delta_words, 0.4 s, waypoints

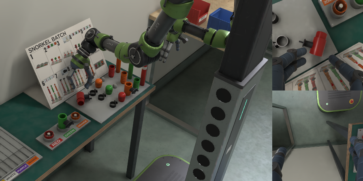R 296 1097 1737, 0 100 -1, -60 0 -80, 126, tips 0 -75 146, 12 74 147, -12 74 147. L -144 1146 1464, 5 94 -34, -93 -8 -35, 45, tips 0 32 146, 12 -31 147, -12 -31 146. Base. Camera 1984, 6 62 79, 99 -10 0

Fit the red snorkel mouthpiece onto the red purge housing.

R right 0i500500500m500500500 L down 50 near 1 open 1t500500500i500499500m500500500 B500500500
